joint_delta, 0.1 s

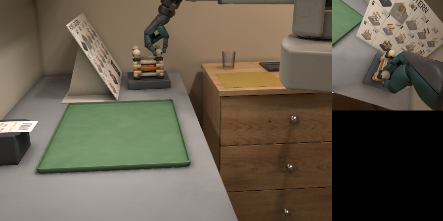R joints 31 87 154 19 -72 -52, 648 -290 138, -21 -6 -98, 93 30 -22, 19, tips 15 31 121, 25 64 123, 7 64 123, -8 29 70, -16 30 59. Torso joints 709. Base. Camera -7 1170 431, 38 -87 -31, -92 -39 -2

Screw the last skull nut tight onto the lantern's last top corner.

R479499475387579837485t504528487i497485495m499484493r500499496l500501498 B500500500
